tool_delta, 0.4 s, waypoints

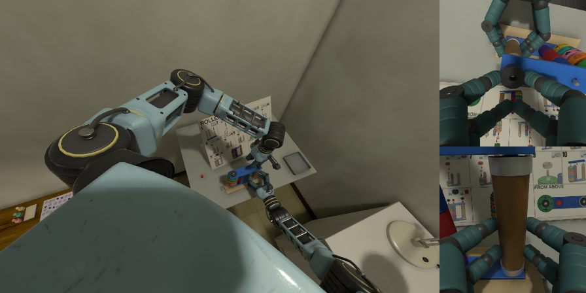R 177 716 279, -34 14 93, 94 0 35, 25, tips 19 -22 130, 19 20 130, -19 19 130, -19 -19 130. L 165 606 300, -5 100 7, -87 0 -50, 21, tips 19 19 130, 19 -19 131, -19 -6 126, -19 6 126. Base. Head 39 58. Camera 787, 0 85 53, 100 0 0

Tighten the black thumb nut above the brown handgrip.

R500500500500500500485t500516495i501471486m501476490r501529486 L509484499510500620486t500495499i500510497m500495502r500504502 B500500500 E499500
